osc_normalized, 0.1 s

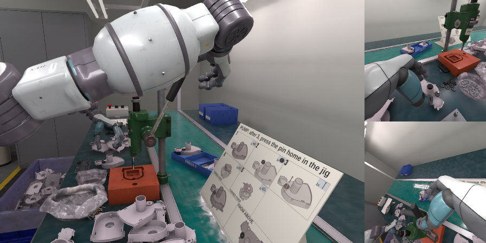R 944 -225 1202, -45 79 -42, 88 31 -35, 72, tips 22 12 153, 30 104 155, 6 105 155. L 671 237 852, -6 -49 -87, -98 21 -5, 56, tips 21 -18 153, 34 -94 155, 9 -95 154. Base. Camera 724 -904 1231, 26 94 -23, 96 -27 1

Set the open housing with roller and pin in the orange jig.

[0.000, 0.000, 0.000, 0.000, 0.000, 0.000, -0.22, 0.000, 0.000, 0.000, 0.000, 0.000, 0.000, 0.000, 0.000, 0.000, 0.008, 0.015, -0.016, -0.059, 0.022, 0.071, 0.07, 0.000, 0.000, 0.000, 0.000, 0.000, 0.000, 0.000, 0.000, 0.000, 0.000, 0.000, 0.000]
